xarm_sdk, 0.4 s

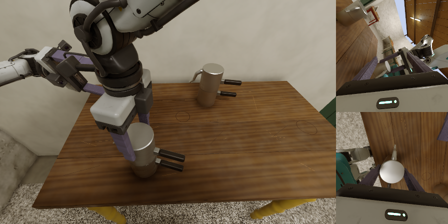R 351 76 153, 0 1 -100, 96 -28 0, 81. L 474 165 241, -34 -94 -1, -26 9 96, 108. Base. Camera 150 0 466, 69 0 -73, 0 -100 0
right.set_servo_cartesian([350.9, 75.5, 152.7, 180.0, -0.4, 73.7])
right.set_gripper_position(540)
left.set_servo_cartesian([473.9, 165.3, 240.7, 90.6, -16.2, -20.2])
left.set_gripper_position(715)
base.move(0.0, 0.0, 0.0)

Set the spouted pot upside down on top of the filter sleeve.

right.set_servo_cartesian([351.0, 74.6, 150.7, 180.0, -0.3, 73.7])
right.set_gripper_position(706)
left.set_servo_cartesian([474.2, 165.4, 240.6, 90.6, -16.2, -20.2])
base.move(-0.2, 0.0, 0.0)
